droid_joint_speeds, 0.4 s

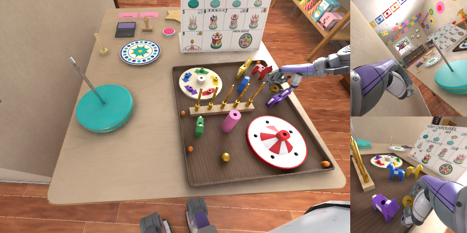R joints 76 79 -71 52 148 -63 -66, 425 -538 752, -13 35 -93, 94 34 0, 18, tips 17 23 107, 17 69 108, 6 44 64, -10 41 57. L joints 95 94 -79 108 149 -16 -67, 518 362 909, 43 -24 -87, -76 42 -50, 10, tips 15 -34 125, 21 -60 126, 4 -59 125, -12 -60 122. Torso joints 342. Base. Head -18 59. Camera 174 -21 1205, 48 -16 -86, -31 -95 0

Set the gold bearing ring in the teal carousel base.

[0.03, 0.08, 0.02, 0.12, -0.05, 0.01, 0.09, 0.96, 0.000, 0.000, 0.000, 0.000, 0.000, 0.000, 0.000, 0.003, -0.001, 0.000, 0.005, -0.002, 0.00, 0.00, 0.00, 0.00, 0.01, 0.00, -0.01, 0.89, 0.000, 0.000, 0.000, 0.000, 0.000, 0.000, 0.000, 0.000, 0.000, 0.000, 0.000, 0.000, 0.000, 0.000, 0.000, 0.000, 0.00, 0.00]
